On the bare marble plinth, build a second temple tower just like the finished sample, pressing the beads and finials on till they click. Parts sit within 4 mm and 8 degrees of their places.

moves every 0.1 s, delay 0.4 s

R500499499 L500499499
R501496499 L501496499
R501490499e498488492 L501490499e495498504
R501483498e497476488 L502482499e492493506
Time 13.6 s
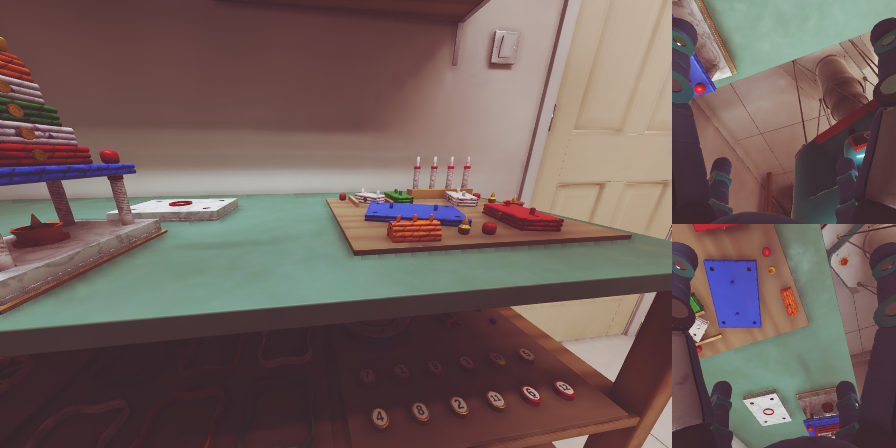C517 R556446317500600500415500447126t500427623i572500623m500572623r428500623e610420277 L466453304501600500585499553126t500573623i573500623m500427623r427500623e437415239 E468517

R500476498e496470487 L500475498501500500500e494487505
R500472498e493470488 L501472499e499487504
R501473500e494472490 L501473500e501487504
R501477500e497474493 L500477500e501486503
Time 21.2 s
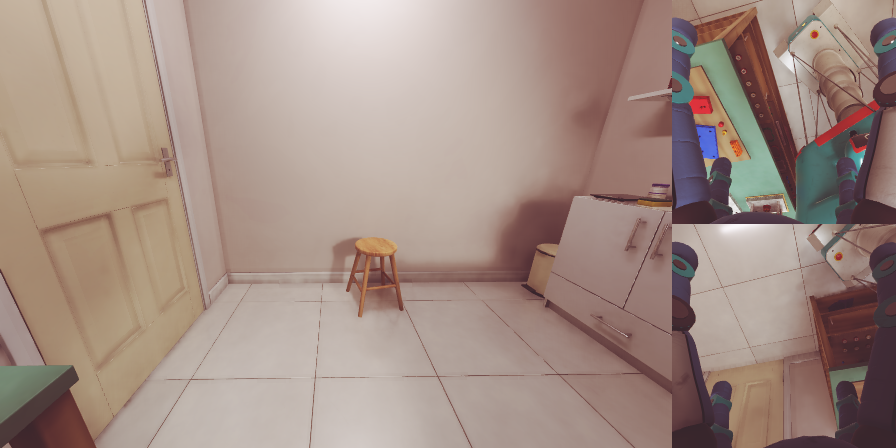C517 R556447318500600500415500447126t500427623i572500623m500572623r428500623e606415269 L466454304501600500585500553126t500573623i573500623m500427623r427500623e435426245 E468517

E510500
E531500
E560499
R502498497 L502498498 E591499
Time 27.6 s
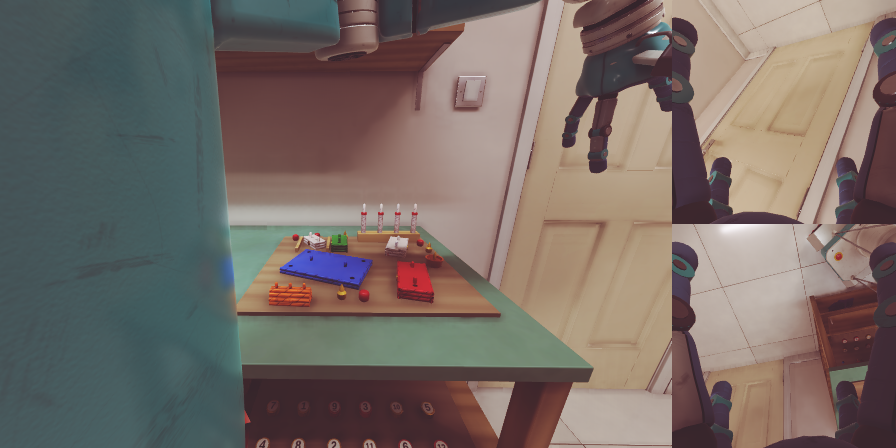C516 R591447166500600500450500586126t500427623i572500623m500572623r428500623e541415118 L596497339548587511419549466126t500573623i573500623m500427623r427500623e500454344 E560516

L454520526494488515500e482511510
L460514519494490512500
L468510514495492510500
L476507510497495508500
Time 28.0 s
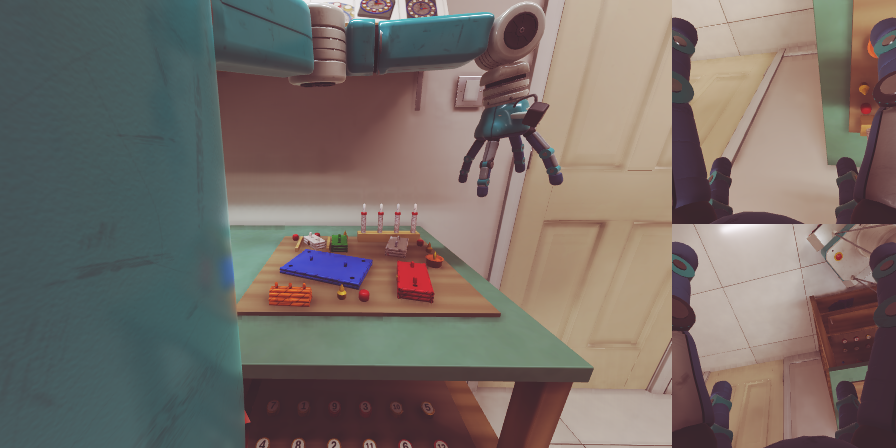C516 R591447166500600500450500586126t500427623i572500623m500572623r428500623e541415118 L572511358518598507421519442126t500573623i573500623m500427623r427500623e490460351 E560516

L484504506498497505500
L490501503499498503500
L496500501
hold
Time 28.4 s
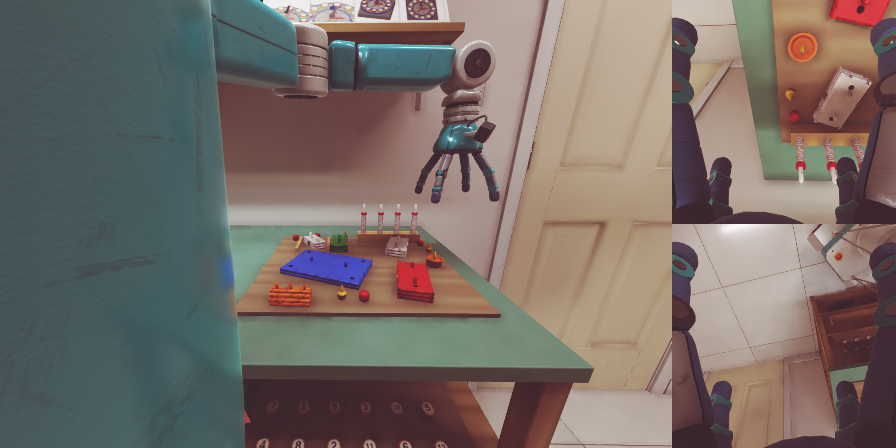C516 R591447166500600500450500586126t500427623i572500623m500572623r428500623e541415118 L557517364502600501427503432126t500573623i573500623m500427623r427500623e485463354 E560516

hold
hold
hold
hold
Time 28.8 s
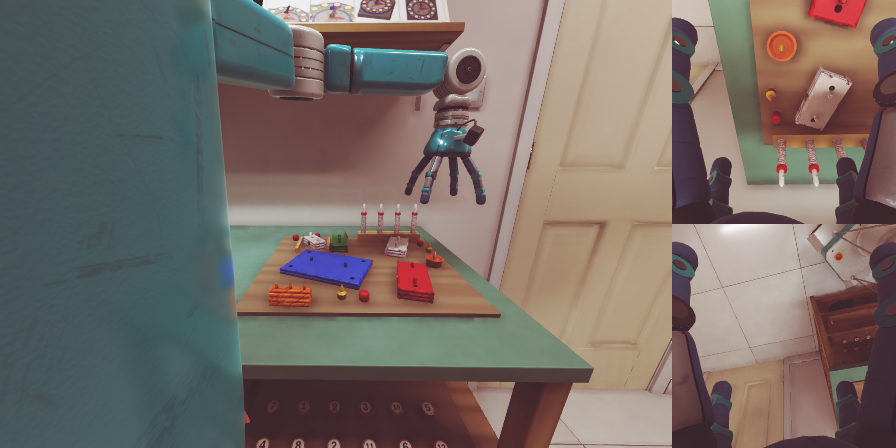C516 R591447166500600500450500586126t500427623i572500623m500572623r428500623e541415118 L555518365500600500428500430126t500573623i573500623m500427623r427500623e484463354 E560516

L499497499
hold
L499497499
hold
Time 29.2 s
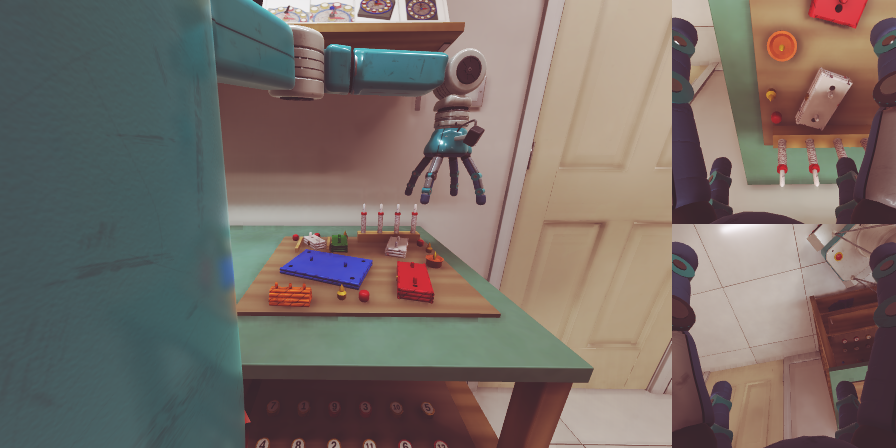C516 R591447166500600500450500586126t500427623i572500623m500572623r428500623e541415118 L555518365500600500428500430126t500573623i573500623m500427623r427500623e484463354 E560516

hold
L500502500500498500500t500498500i498500500m500502500r502500500
L500509500500496500500t500490500i490500500m500510500r510500500
L499524500500492500500t500488500i488500500m500512500r512500500
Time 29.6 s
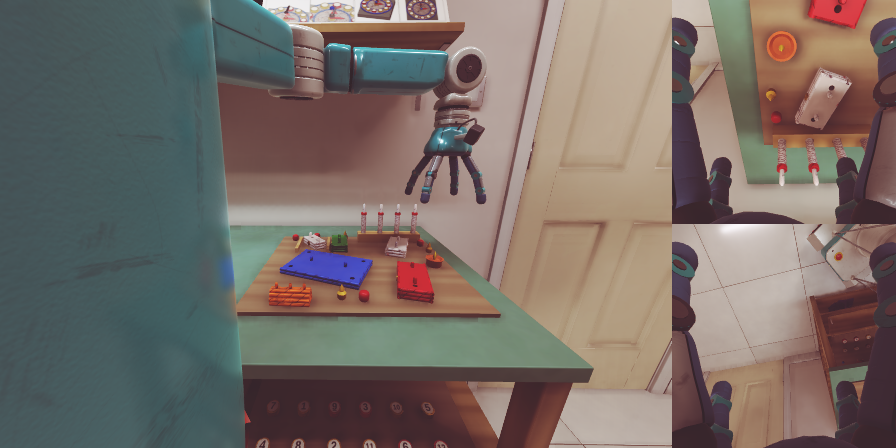C516 R591447166500600500450500586126t500427623i572500623m500572623r428500623e541415118 L555517365500600500428500431126t500573623i573500623m500427623r427500623e484463354 E560516

L499535500499489499500t500489500i489500500m500511500r511500500
L499534500499491499500t500492500i489500500m500511500r511500500
L500524500500495500500t500494500i489500500m500511500r511500500
L500512499t500495500i489500500m500511500r511500500
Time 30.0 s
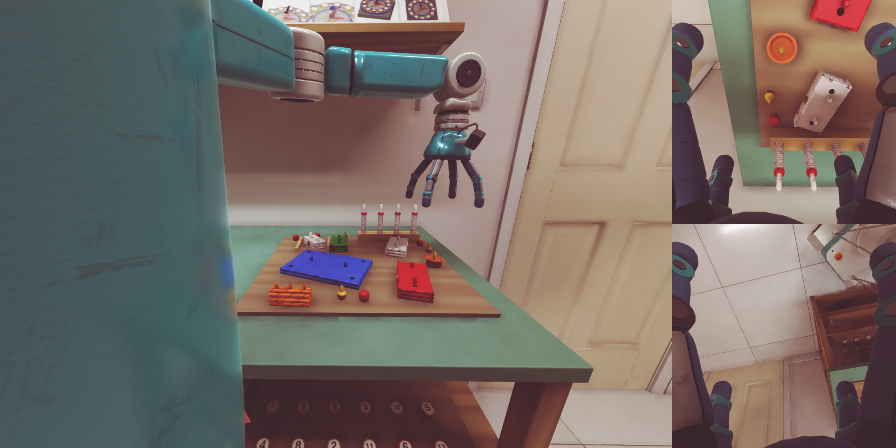C516 R591447166500600500450500586126t500427623i572500623m500572623r428500623e541415118 L555522365500600500433500426115t500564624i564500624m500436624r436500624e484465355 E560516

L500502499500499500500t500495500i489500500m500511500r511500500
Lt500494500i489500500m500511500r511500500
L499498500t500492500i489500500m500511500r511500500
Lt500492500i488500500m500512500r512500500
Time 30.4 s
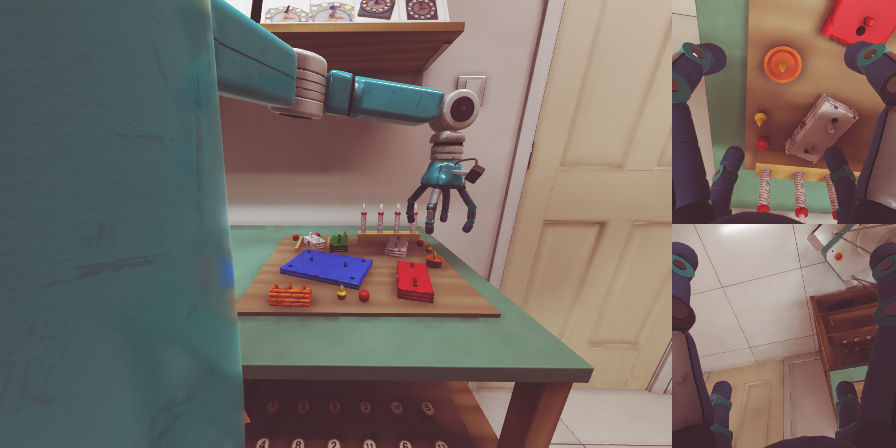C516 R591447166500600500450500586126t500427623i572500623m500572623r428500623e541415118 L555534365500600500440500420096t500556624i553500624m500447624r447500624e484470355 E560516

Lt500491500i488500500m500512500r512500500
Lt500491500i495500500m500505500r506500500
Lt500489500i495500500m500505500r505500500
Lt500496499i497500499m500503499r503500499
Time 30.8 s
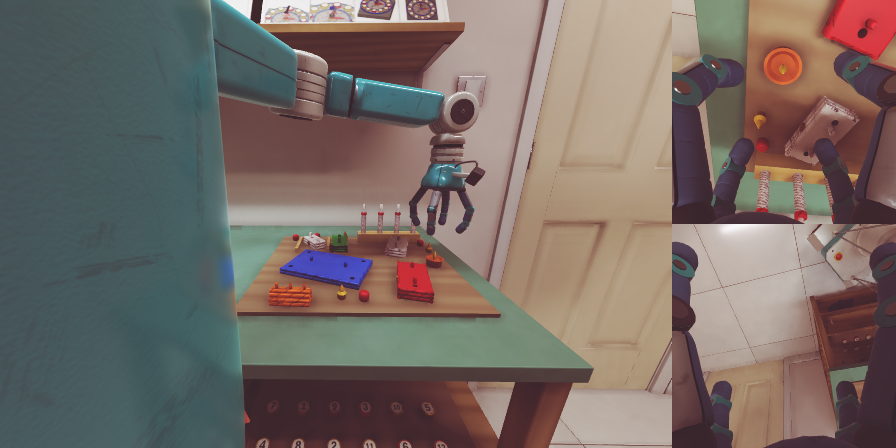C516 R591447166500600500450500586126t500427623i572500623m500572623r428500623e541415118 L555534365500600499440499420073t500547624i539500624m500461624r461500624e484471355 E560516

Lt500492498i485500496m500515496r514500496
Lt500495500i499500500m500501500r501500500
Lt500492498i490500497m500510497r510500497
Lt500498501i506500502m500494502r494500502
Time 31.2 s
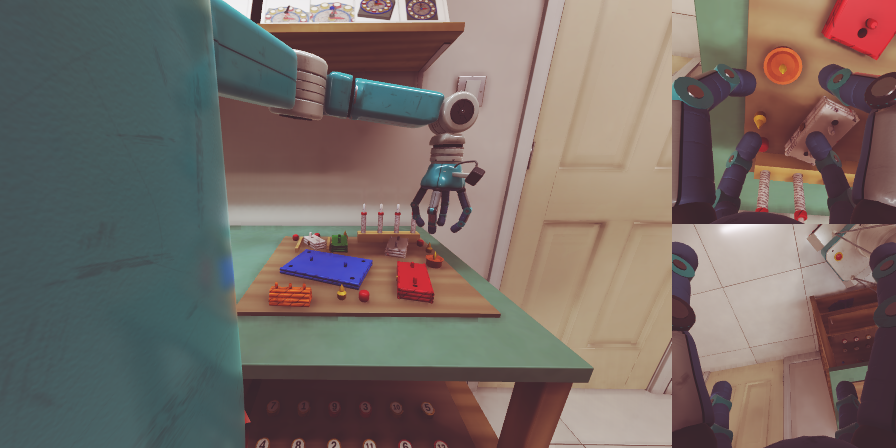C516 R591447166500600500450500586126t500427623i572500623m500572623r428500623e541415118 L555534365500600499440499420055t500536623i532500623m500468623r468500623e484471355 E560516

L500505499i505500501m500495501r495500501
L500513499
L500522498
L501529498501500499500m500499500r499500500
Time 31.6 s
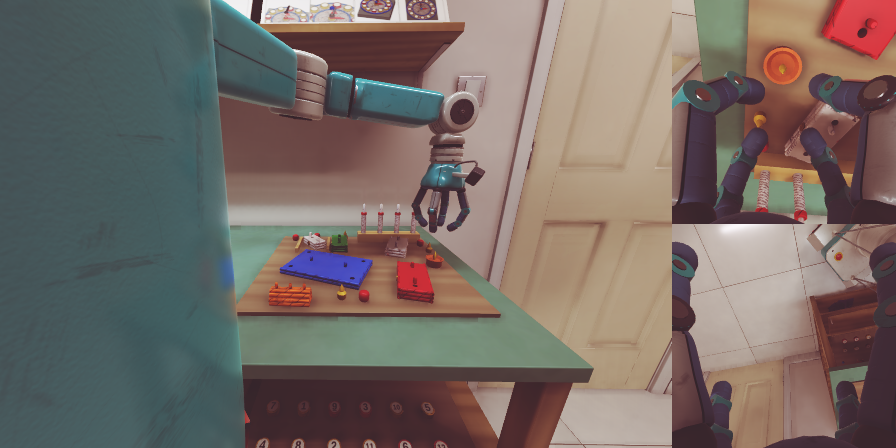C516 R591447166500600500450500586126t500427623i572500623m500572623r428500623e541415118 L555534365500600499440499420041t500530622i525500622m500475622r475500622e484471355 E560516

L500530498
L500525499
L500519500
L499514500
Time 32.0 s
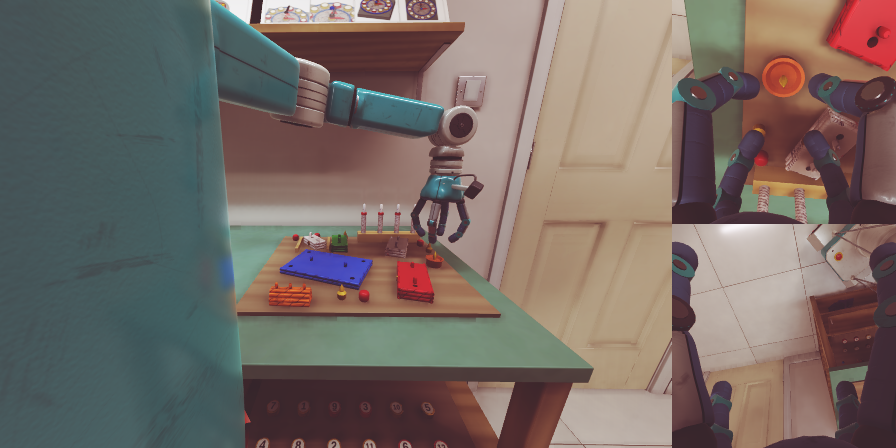C516 R591447166500600500450500586126t500427623i572500623m500572623r428500623e541415118 L555543365500600500440500420048t500531623i531500623m500469623r469500623e485475355 E560516

L499507499
hold
L500499499
hold
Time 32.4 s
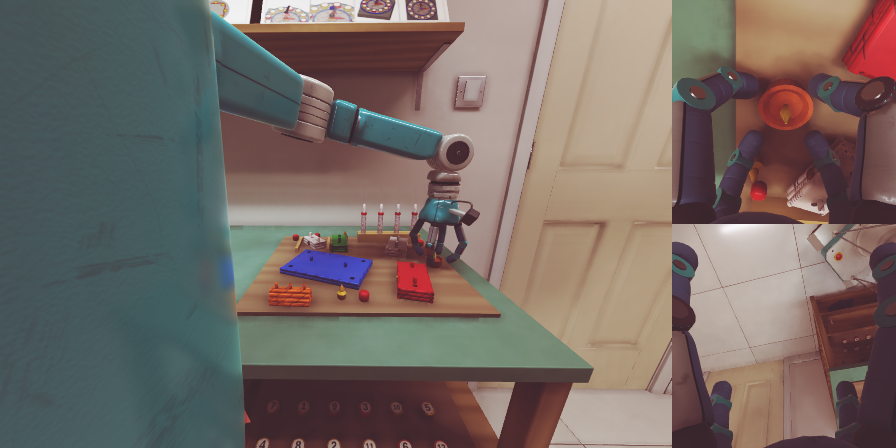C516 R591447166500600500450500586126t500427623i572500623m500572623r428500623e541415118 L555552365500600500440500420048t500531623i531500623m500469623r469500623e486480355 E560516

L499499500t500498500i498500500m500502500r501500500
L499499500t500494500i495500500m500505500r505500500
hold
Lt500494500i495500500m500505500r505500500
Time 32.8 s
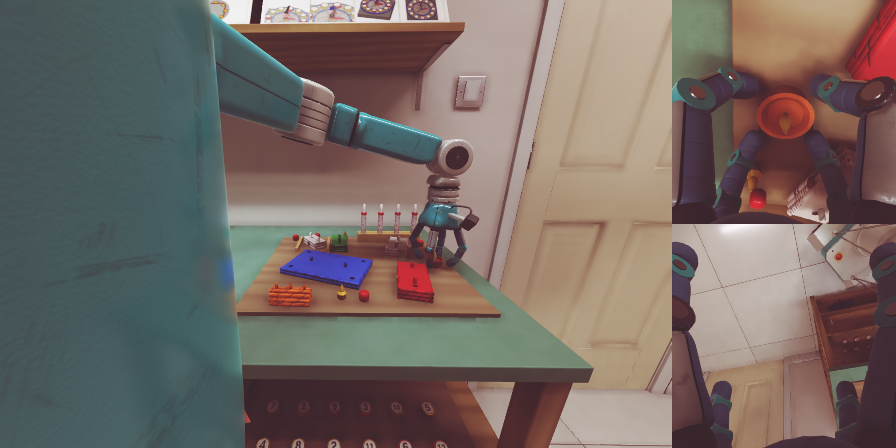C516 R591447166500600500450500586126t500427623i572500623m500572623r428500623e541415118 L555553364501600500440501420048t500531623i531500623m500469623r469500623e486481355 E560516

Lt500494500i495500500m500505500r505500500
Lt500494500i495500500m500505500r505500500
Lt500494500i495500500m500505500r505500500
Lt500500499i500500499m500500499r505500500
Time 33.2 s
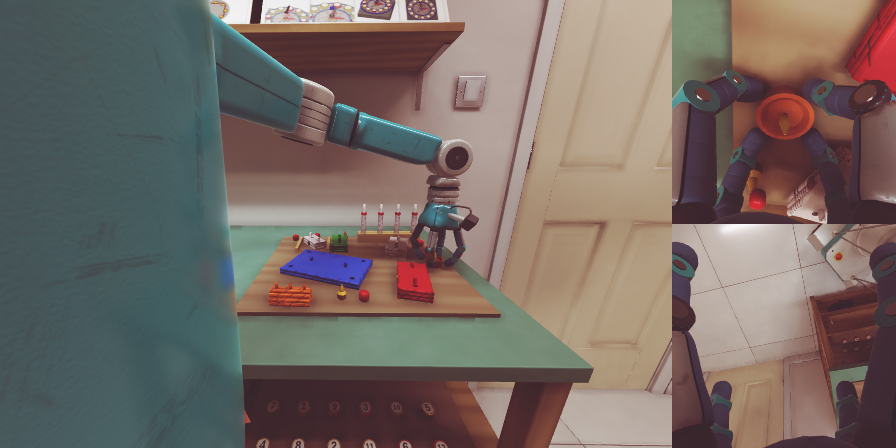C516 R591447166500600500450500586126t500427623i572500623m500572623r428500623e541415118 L555553364501600500440501420037t500525623i526500623m500474623r474500623e486481355 E560516

Lt500496498i496500498m500505498r504500498
Lt500492496i490500496m500510496r508500496
Lt500490496i488500495m500513495r510500495
Lt500492497i490500497m500511496r508500497
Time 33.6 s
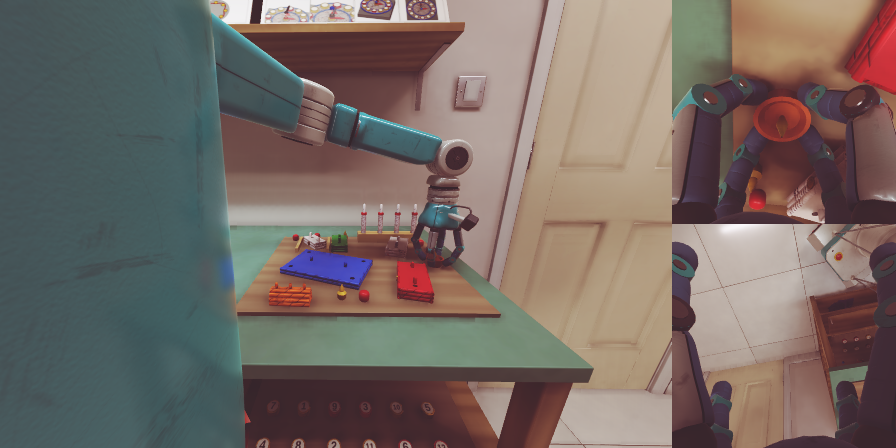C516 R591447166500600500450500586126t500427623i572500623m500572623r428500623e541415118 L555553364501600500440501420032t500522624i524500624m500476624r477500624e486481355 E560516

hold
L500495500r508500497
L499489500
L493481501e493486503
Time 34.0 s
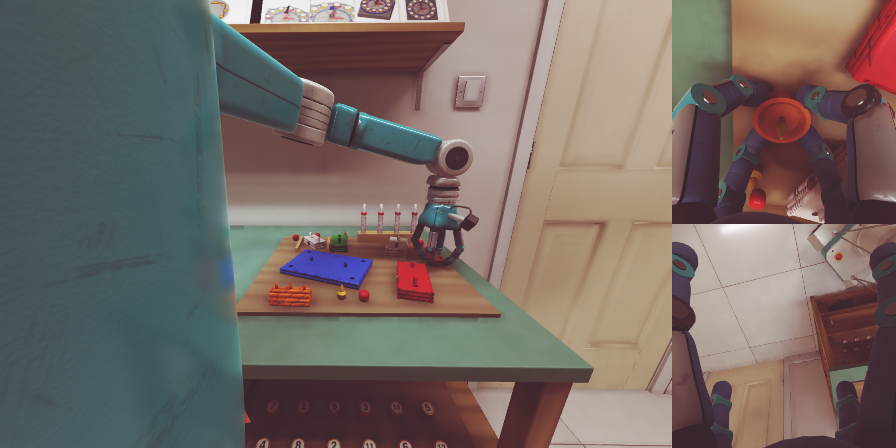C516 R591447166500600500450500586126t500427623i572500623m500572623r428500623e541415118 L555553364501600500440501420030t500521623i523500623m500477623r478500623e486481355 E560516

L485475502
L471478504
L457487506
L448495508
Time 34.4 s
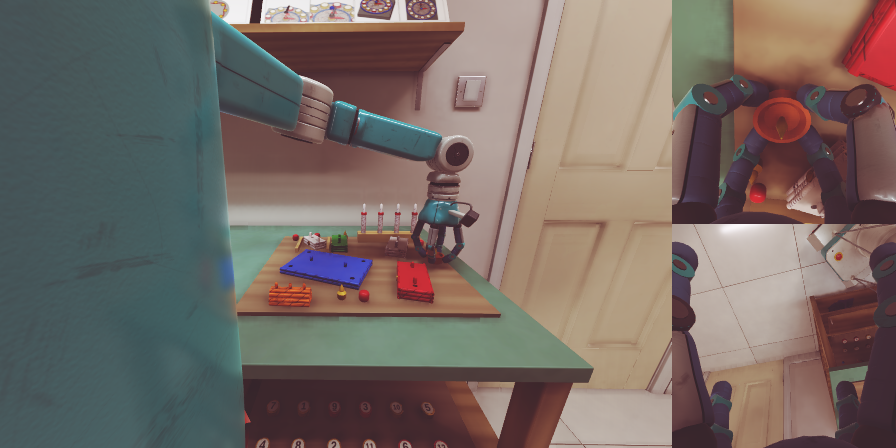C516 R591447166500600500450500586126t500427623i572500623m500572623r428500623e541415118 L554550365500600500440501420031t500521623i523500623m500477623r478500623e485478355 E560516

L446497508
L447497508499500501500
L447497508
L447497508
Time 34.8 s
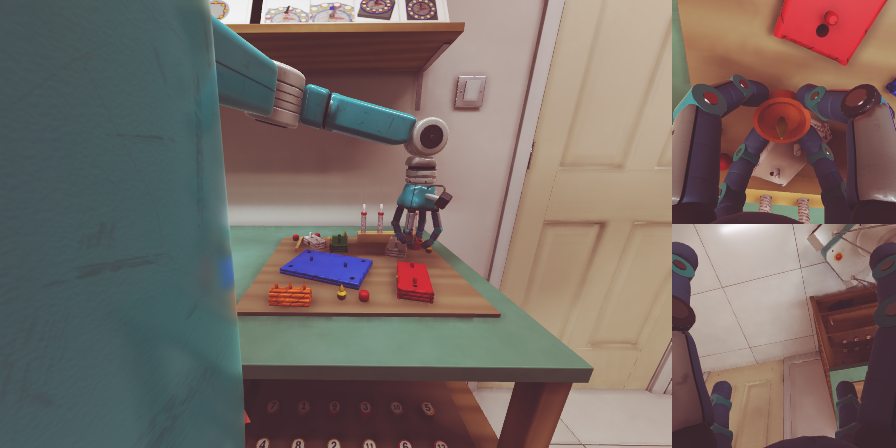C516 R591447166500600500450500586126t500427623i572500623m500572623r428500623e541415118 L541544367501600501440501420031t500521623i523500623m500477623r478500623e474473358 E560516

L447497508
L448497508
L448497508
L448497508
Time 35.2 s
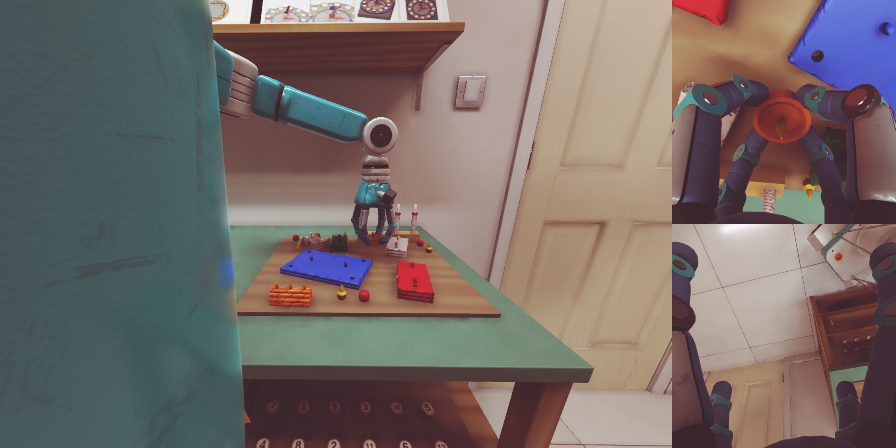C516 R591447166500600500450500586126t500427623i572500623m500572623r428500623e541415118 L518543370500600500440500420031t500521623i523500623m500477623r478500623e453468359 E560516

L447498508499500500500
L447498508
L447497508
L448497507
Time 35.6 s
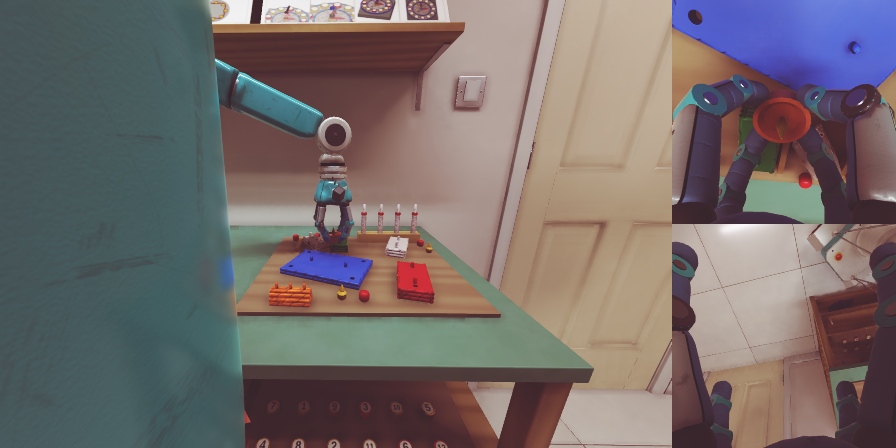C516 R591447166500600500450500586126t500427623i572500623m500572623r428500623e541415118 L493542375500600501440501420031t500521623i523500623m500477623r478500623e430459352 E560516

L448497508e476487478
L448497508
L448497508
L447498508
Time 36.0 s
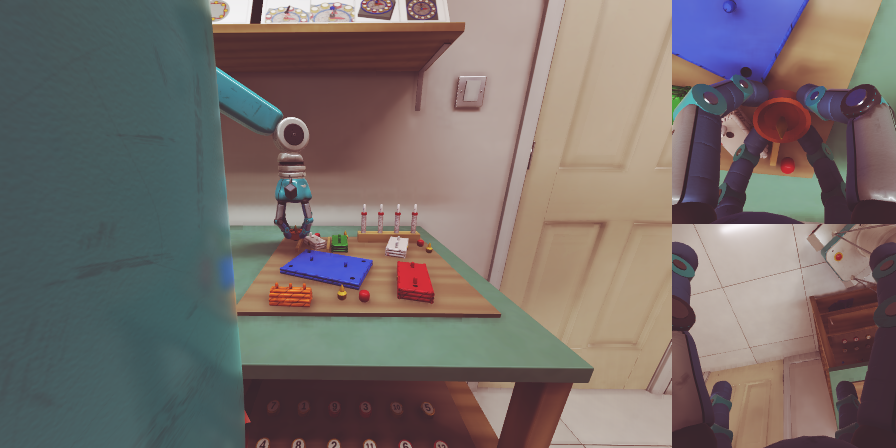C516 R591447166500600500450500586126t500427623i572500623m500572623r428500623e541415118 L470541378500600500440500420031t500521623i523500623m500477623r478500623e418452343 E560516

L448497509
L448497509
L448497508
L448498508
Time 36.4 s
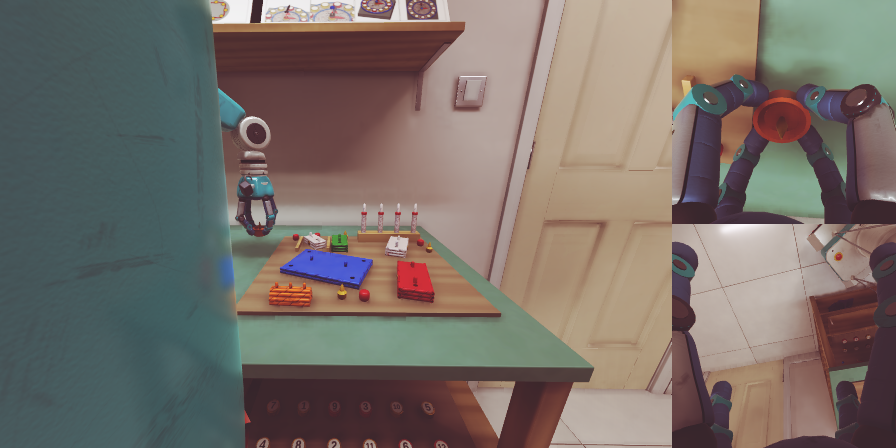C516 R591447166500600500450500586126t500427623i572500623m500572623r428500623e541415118 L447540381500600500440500420031t500521623i523500623m500477623r478500623e410447334 E560516

L448498509
L448497509500500500500
L448497508
L448497508
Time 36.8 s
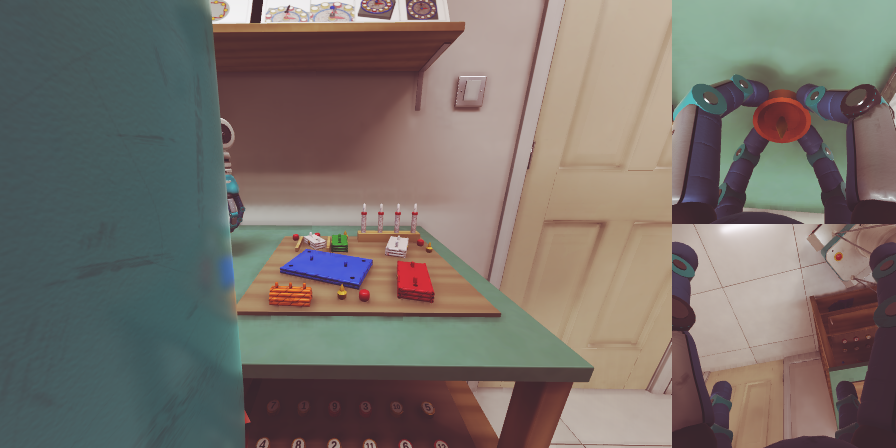C516 R591447166500600500450500586126t500427623i572500623m500572623r428500623e541415118 L425539385500600500440500420031t500521623i523500623m500477623r478500623e406445329 E560516

L448497509500500500500e495512502
L450499509e496515505
L453501508i490500496m501510496
L465506505m501510496
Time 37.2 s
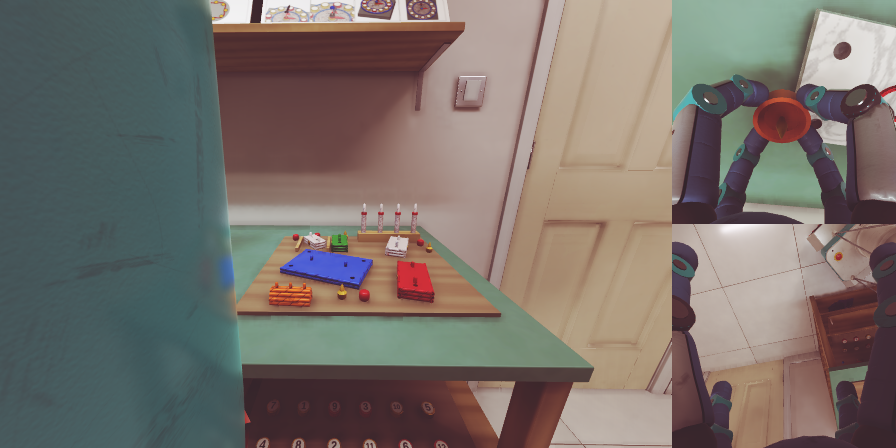C516 R591447166500600500450500586126t500427623i572500623m500572623r428500623e541415118 L402538389500600500440500420031t500521623i523500623m500477623r478500623e404446328 E560516

L482512503m501510496
L493511502i489500496m501511496r509500496
Lt500492497m501511496
Lm501511496
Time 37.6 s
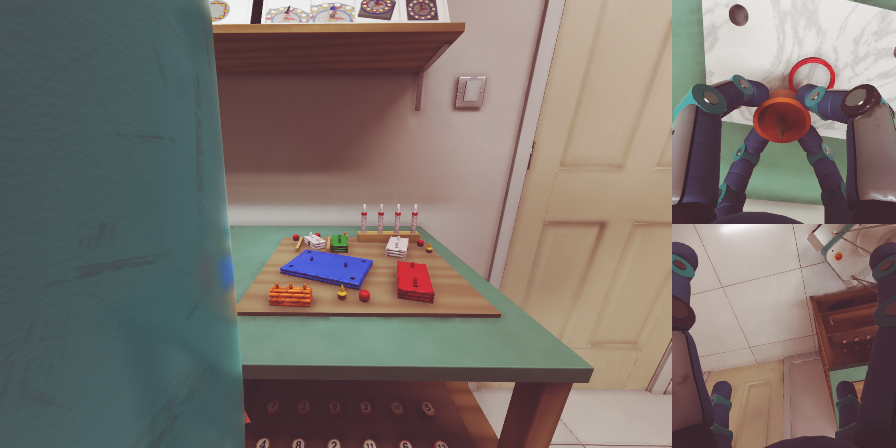C516 R591447166500600500450500586126t500427623i572500623m500572623r428500623e541415118 L383540392500600500440500420030t500521623i523500623m500477623r478500623e403453331 E560516

Lm501511496
Lm501511496
L499501499m501511496
L499502497m501511496
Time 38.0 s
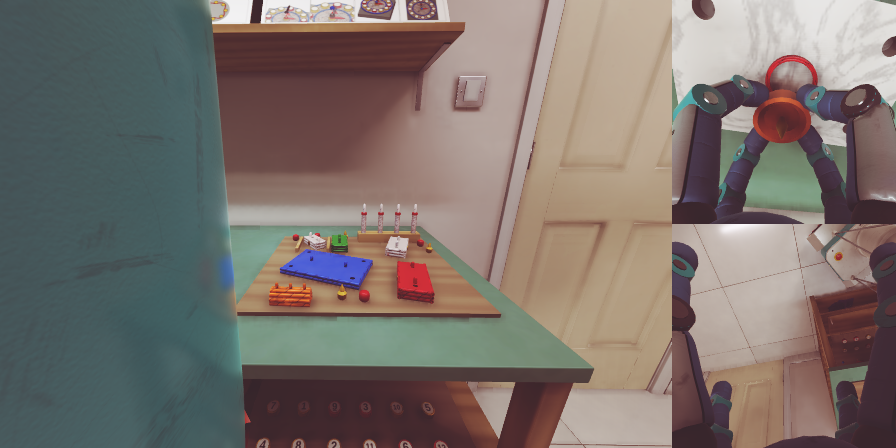C516 R591447166500600500450500586126t500427623i572500623m500572623r428500623e541415118 L381543392499600500440500420030t500521623i523500623m500477623r479500622e404455333 E560516

L499503497m501511496
L498504497501500500500m502511496
L499504497m502511496
L498503497m502511496
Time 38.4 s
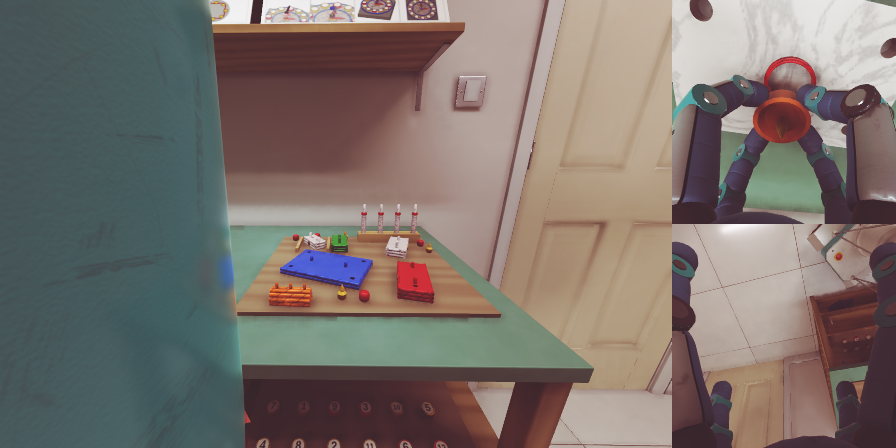C516 R591447166500600500450500586126t500427623i572500623m500572623r428500623e541415118 L381544392499600500440499420030t500521623i523500623m500477623r479500622e404455333 E560516

L498503497m502511496
L498504497m502511496
L500502499501501499500m502511496e491507492
L500500500m502511496e483515485
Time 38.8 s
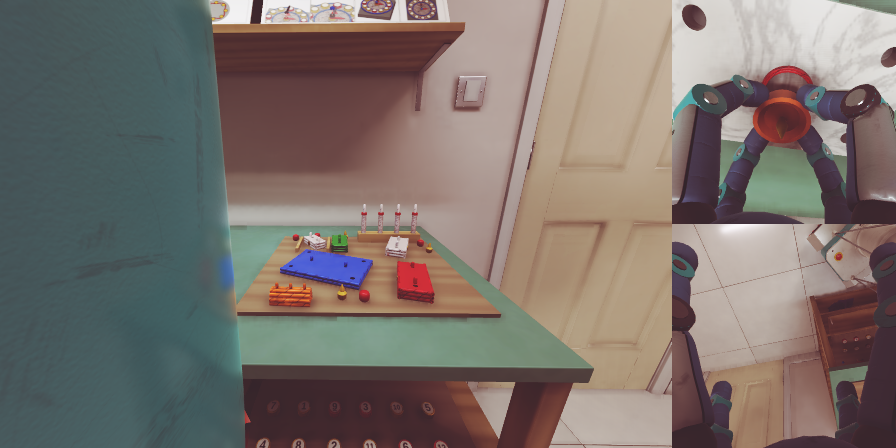C516 R591447166500600500450500586126t500427623i572500623m500572623r428500623e541415118 L380546390499600501440500420030t500521623i523500623m500477623r479500622e403456332 E560516

L500502500m502511496e481523483
L499507500500500501500m502511496e485526487
L500508500m502511496e491520492
L500506500m502511496e496512497
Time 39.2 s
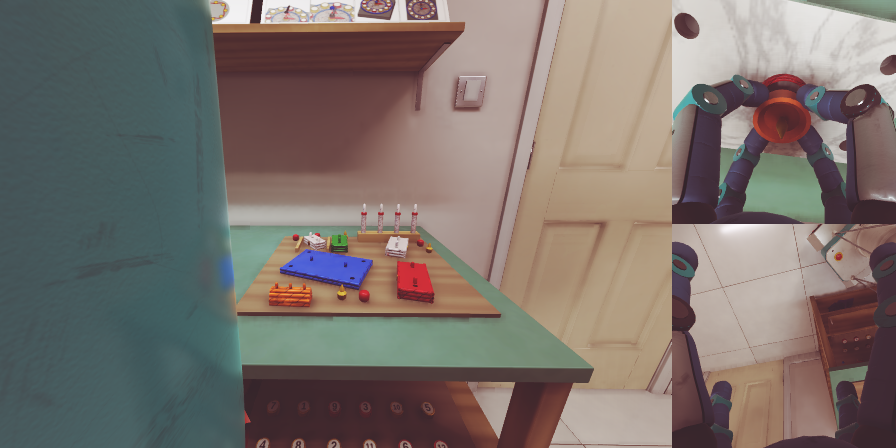C516 R591447166500600500450500586126t500427623i572500623m500572623r428500623e541415118 L380547390500600501439501421030t500521623i523500623m500477623r479500622e400459329 E559516

L500504500m502511496r509500497e498508498
L500499500t500491496i488499495m502512495r510499496e501498500
Li487499495m502513495r511499496e501497501
L500499500m502513495
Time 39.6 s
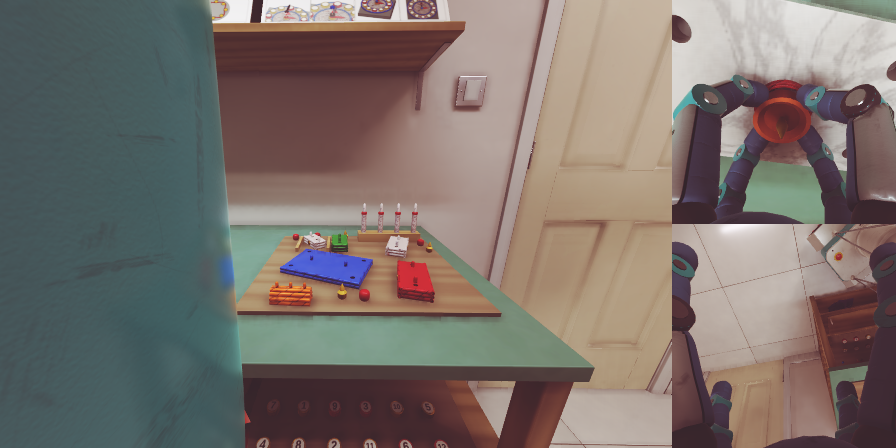C516 R591447166500600500450500586126t500427623i572500623m500572623r428500623e541415118 L379550390499600501439501420030t500520623i523500623m500477623r479500622e395467325 E560516

Lm502513496
Lm502513496
Lm502513495
Lt500493497i491500496m501509496r508500497
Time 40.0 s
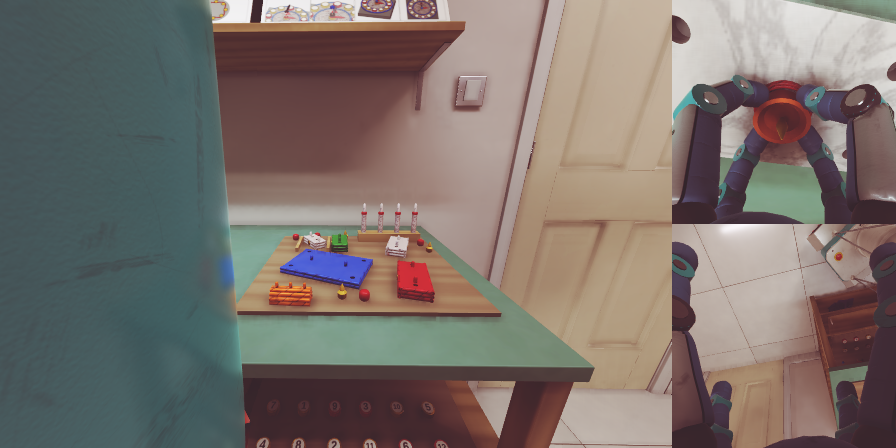C516 R591447166500600500450500586126t500427623i572500623m500572623r428500623e541415118 L379550390499600501439500420030t500520623i522500623m500477623r479500622e395466325 E560516

Lt500498499i497500499m500503499r502500499
L500498500t500501500i501500500m500499500r499500500
Lt500502500i502500500m500498500r498500500
Lt500503500i503500500m500497500r497500500
Lt500505500i504500500m500496500r496500500
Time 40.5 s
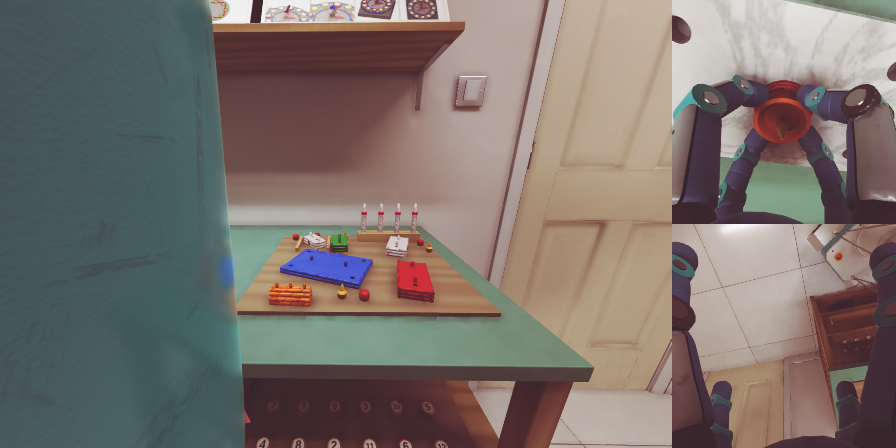C516 R591447166500600500450500586126t500427623i572500623m500572623r428500623e541415118 L379550390499600501439501421031t500521623i523500623m500477623r478500623e395467325 E560516

L499498500t500508500i507500500m500493500r493500500
L500494500i505500500m500496500
L501489500
L506480500
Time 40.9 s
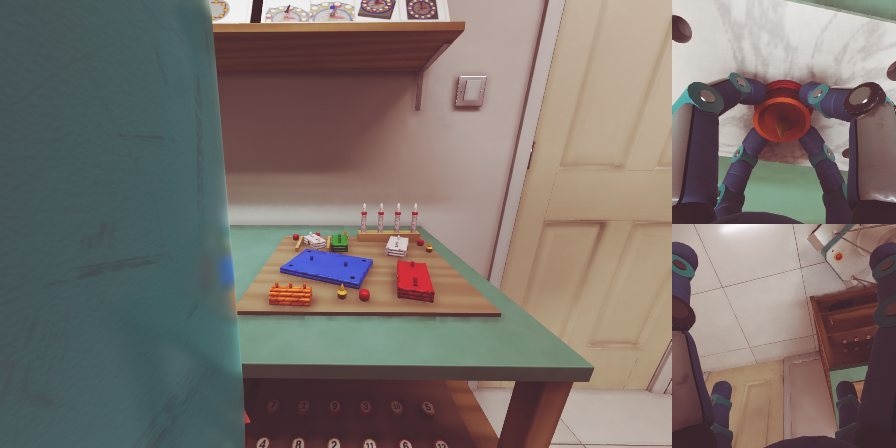C516 R591447166500600500450500586126t500427623i572500623m500572623r428500623e541415118 L379549390499600501439501420037t500524623i526500623m500474623r475500623e395466325 E560516

L515475501
L530478502501501501500
L545484504502501501500
L552489505502502501500
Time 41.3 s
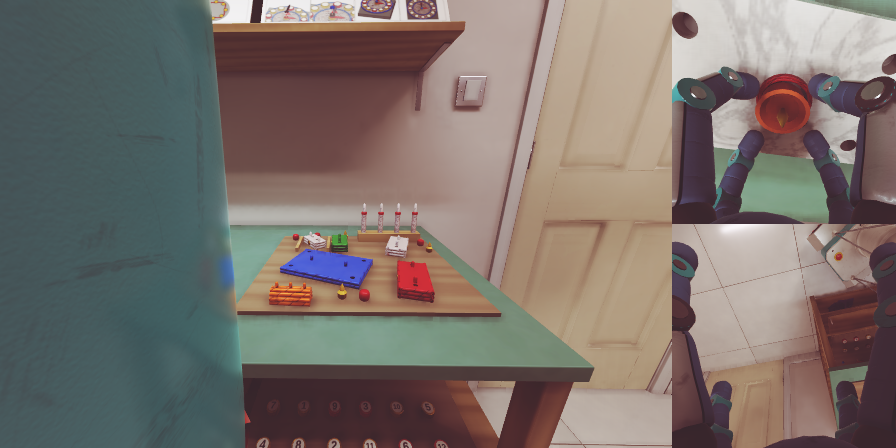C516 R591447166500600500450500586126t500427623i572500623m500572623r428500623e541415118 L381545390499600501439501421048t500531623i531500623m500470623r470500623e395464324 E560516

L553491506
L553491506501502501500
L553491505502502501500
L552492505502502501500
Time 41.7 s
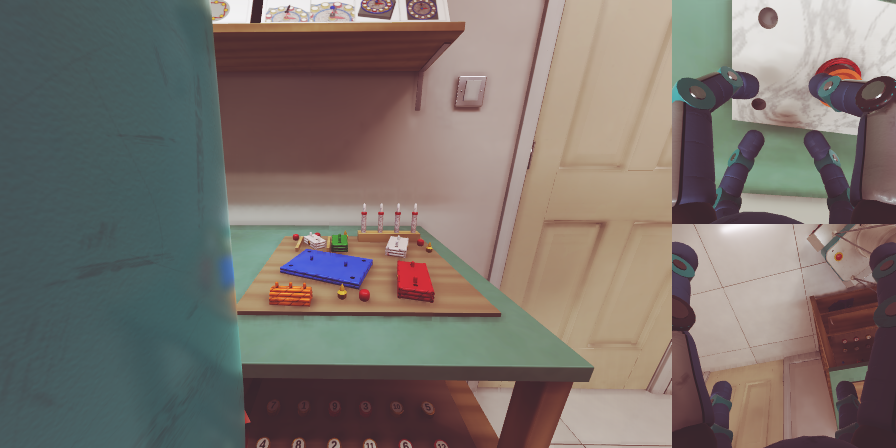C516 R591447166500600500450500586126t500427623i572500623m500572623r428500623e541415118 L398538392498600504438502422048t500531623i531500623m500470623r469500623e396457323 E560516

L552491505502502501500
L553491506502502501500
L553491506
L553491506502502501500
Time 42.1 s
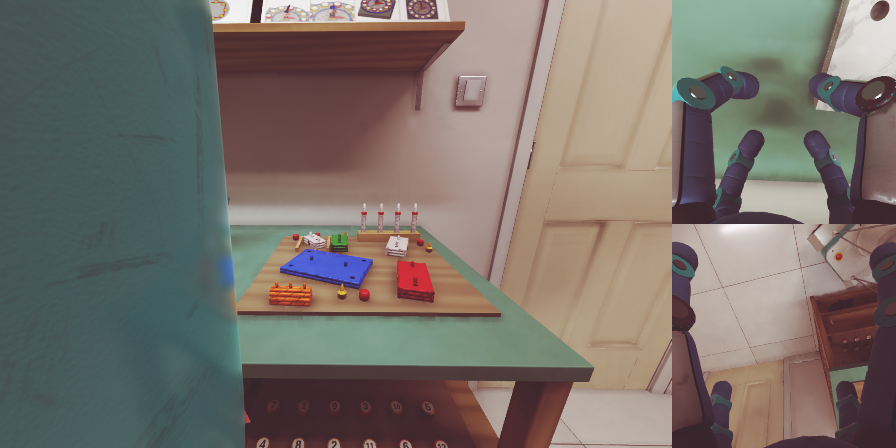C516 R591447166500600500450500586126t500427623i572500623m500572623r428500623e541415118 L420534394497600506436503423048t500531623i531500623m500470623r469500623e400454328 E560516

L552491505502502501500
L552492505502502501500
L553491506502502501500
L553491506502502501500
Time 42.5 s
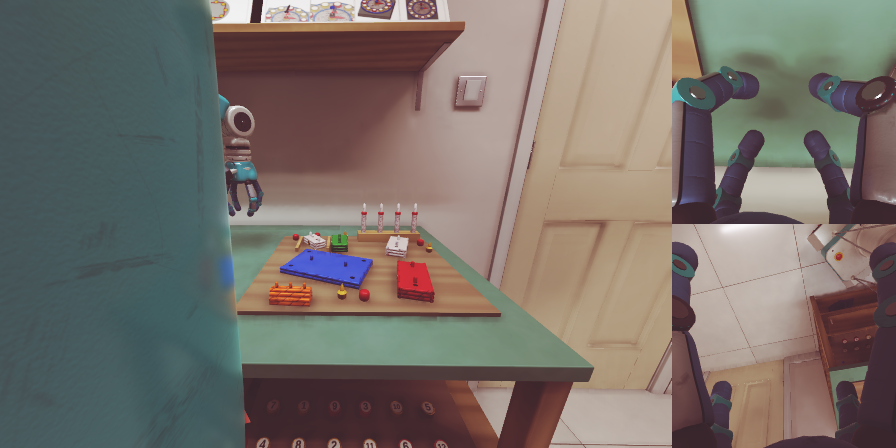C516 R591447166500600500450500586126t500427623i572500623m500572623r428500623e541415118 L443531397495599509434504425048t500531623i531500623m500470623r469500623e408453336 E560516

L553491506502502501500
L552491506502502501500
L552491505502501501500
L553491505502501501500e541501516
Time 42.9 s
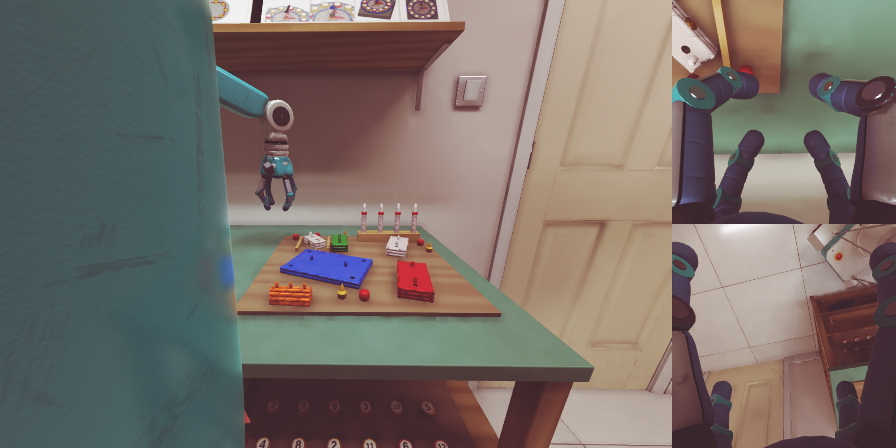C516 R591447166500600500450500586126t500427623i572500623m500572623r428500623e541415118 L466528399494599512432504427048t500531623i531500623m500470623r469500623e420454345 E560516

L553491506502502501500e545500514
L553490506503502501500e546500511
L552492506502502501500
L550493506502502501500
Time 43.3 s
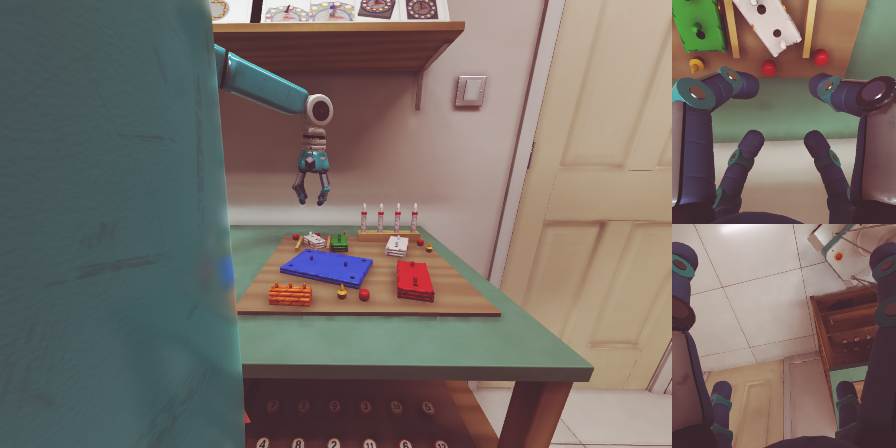C516 R591447166500600500450500586126t500427623i572500623m500572623r428500623e541415118 L489525402493599514430505429048t500531623i531500623m500470623r469500623e436456353 E560516

L545497504502502501500
L529505502
L513512501
L503509501
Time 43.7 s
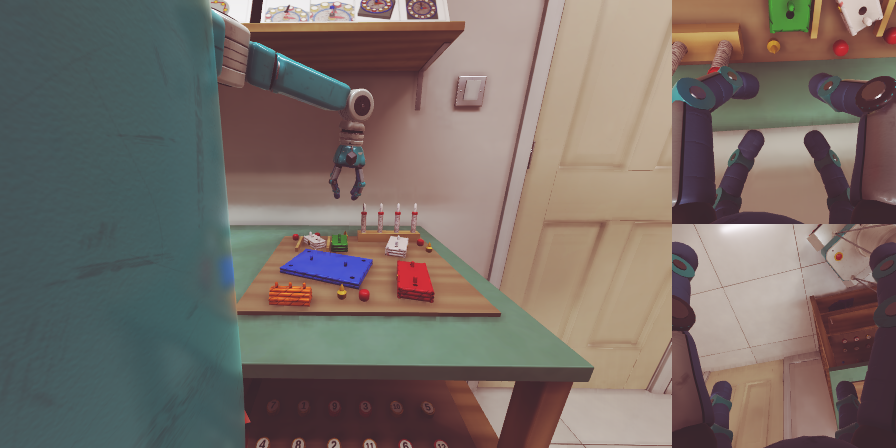C516 R591447166500600500450500586126t500427623i572500623m500572623r428500623e541415118 L512522405491598517428506431048t500531623i531500623m500470623r469500623e457457357 E560516

hold
hold
hold
Lt500495500i495500500m500505500r504500500
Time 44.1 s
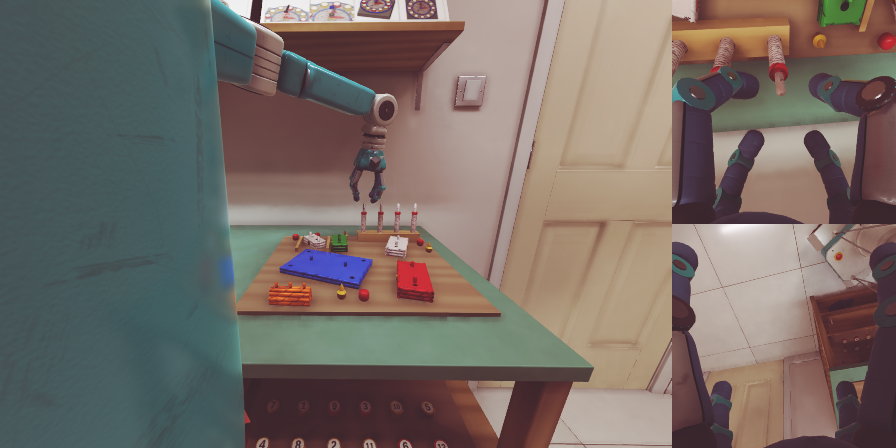C516 R591447166500600500450500586126t500427623i572500623m500572623r428500623e541415118 L520525405491598518427506432048t500531623i531500623m500470623r469500623e465460357 E560516

Li490500500r510500500
Lt500495500i495500500m500505500
Lt500495500i495500500m500505500r504500500
Lt500495500i496500500m500505500r503500500
Lt500497499i496500499m500504499r503500499
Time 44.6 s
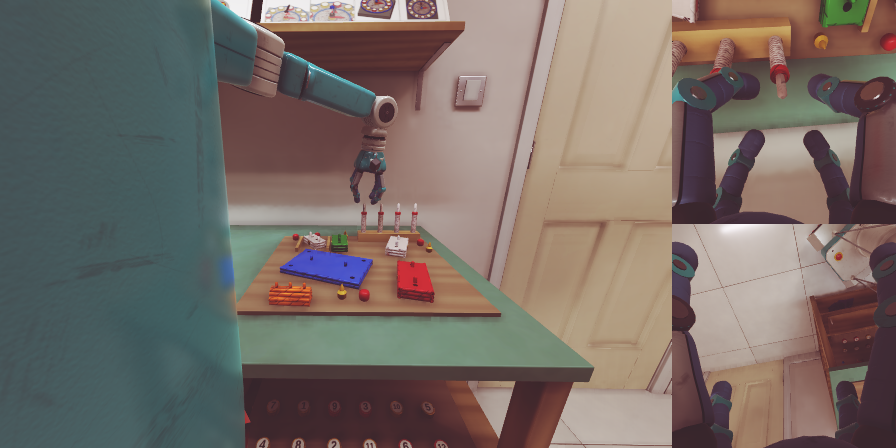C516 R591447166500600500450500586126t500427623i572500623m500572623r428500623e541415118 L520525406491598518427506432042t500527623i527500623m500472623r472500623e465460357 E560516

Lt500494498i490500497m500509497r510500497
Lt500498499i497500499m500503499r502500499
Lt500495499i494500498m500507498r505500498
Lt500501501i501500501m500500501r499500501
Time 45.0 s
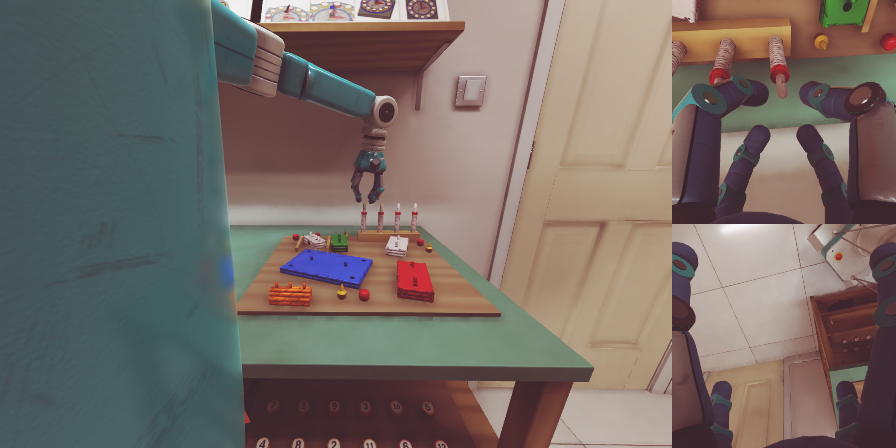C516 R591447166500600500450500586126t500427623i572500623m500572623r428500623e541415118 L520525405491598518427506432031t500522623i522500623m500478623r478500623e465460357 E560516

Li504500502m500497502r496500502
Lm500496502r496500502
hold
L500501500
L500510499
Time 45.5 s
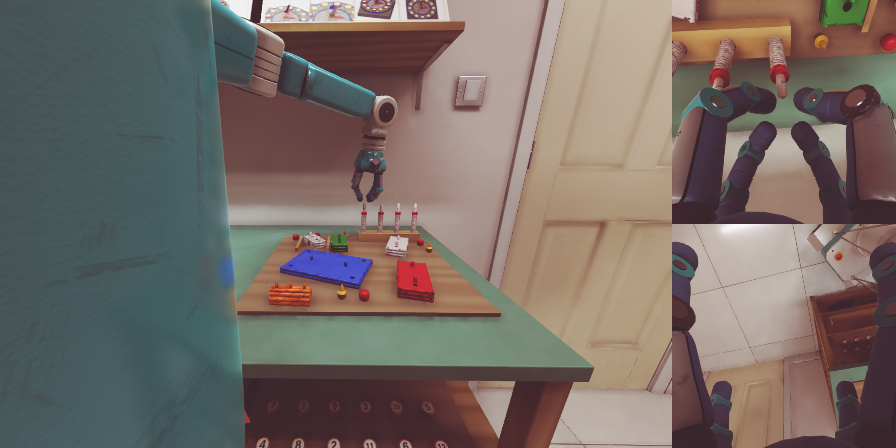C516 R591447166500600500450500586126t500427623i572500623m500572623r428500623e541415118 L520525405491598518427506432022t500519622i517500622m500483622r483500621e465460357 E560516

L499519497501501500500
L499526497
L499527498
L499522499e505507501
L499515500
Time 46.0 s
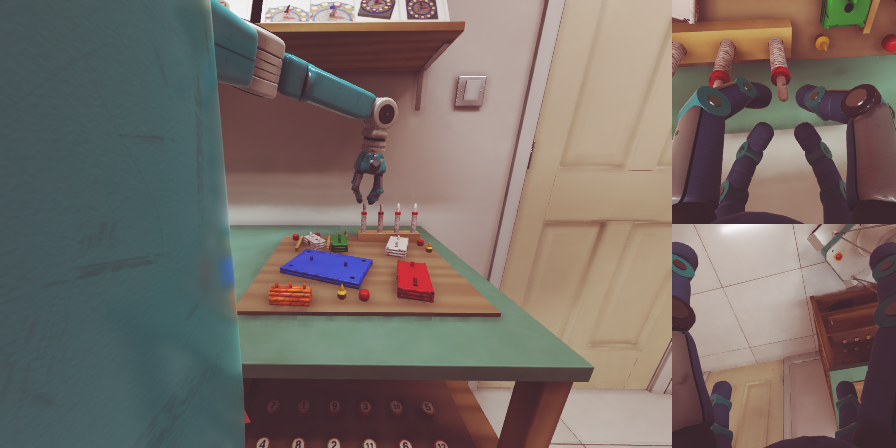C516 R591447166500600500450500586126t500427623i572500623m500572623r428500623e541415118 L520528405491598518427506432027t500520623i521500623m500480623r480500623e465461358 E560516

L500506499
hold
hold
Li499500500m500501500
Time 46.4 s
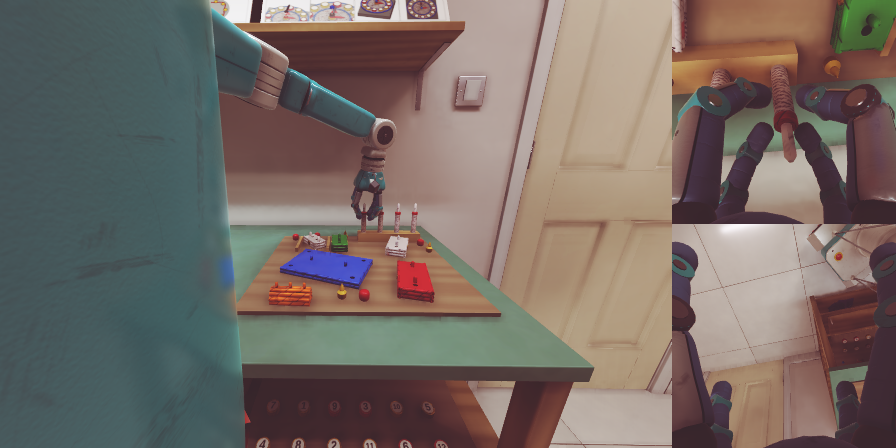C516 R591447166500600500450500586126t500427623i572500623m500572623r428500623e541415118 L520539405491598519427507432027t500520623i521500623m500480623r480500623e467464358 E560516

L500500500t500496500i494500500m500505500r504500500
hold
Lt500495500i494500500m500505500r505500500
L499498500t500495500i494500499m500506499r505500500
Lt500496500i494500500m500506500r505500500
